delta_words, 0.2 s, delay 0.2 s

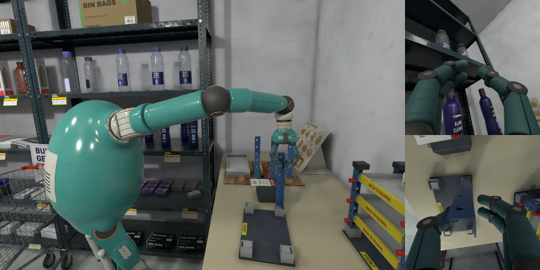R 315 313 845, 5 100 -1, 97 -5 -23, 16, tips 0 -17 145, 12 16 147, -12 16 146. L -405 218 1340, 54 -83 15, 62 27 -73, 15, tips 0 17 145, 12 -15 146, -12 -15 146. Base. Camera 539, -1 21 98, 100 3 0

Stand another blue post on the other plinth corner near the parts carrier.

R up 17t500500500i500500500m500500500 L open 1t500500500i500500500m500500500 B500500500
